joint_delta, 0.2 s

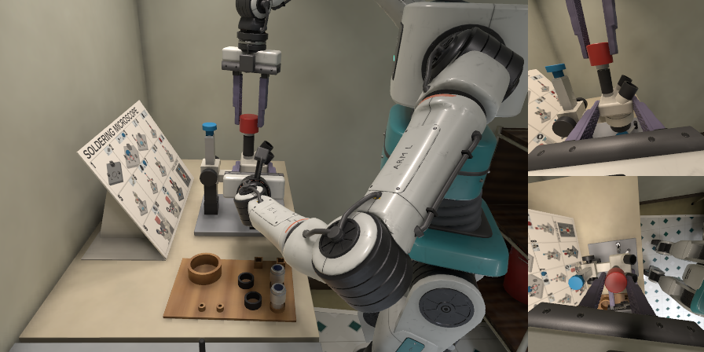R joints 131 -2 -131 84 -39 63 143, 458 10 278, 2 1 -100, -100 -8 -2, 46. L joints 29 53 -64 106 -24 21 -111, 437 29 163, 33 -93 -14, -94 -33 -2, 70. Torso joints 397. Base. Camera 164 805 535, 27 -86 -43, -95 -32 3

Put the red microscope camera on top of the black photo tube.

R500500500500499500500515 L500501499501500498501490
